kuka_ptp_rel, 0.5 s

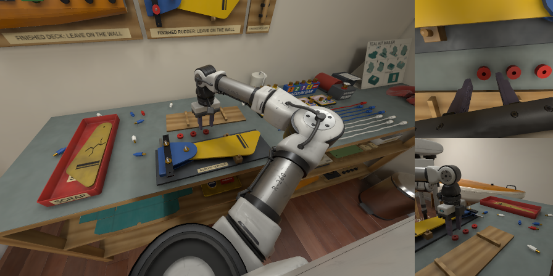R joints 68 106 -88 96 -73 90 20, 735 -161 52, 0 0 -100, -15 99 0, 44. Torso joints 540. Base. Camera 248 -23 474, 68 -20 -71, -29 -96 0

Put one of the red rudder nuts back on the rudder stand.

PTP_REL {A1 -0.06, A2 -0.36, A3 -0.59, A4 0.14, A5 -0.31, A6 -0.35, A7 0.77}
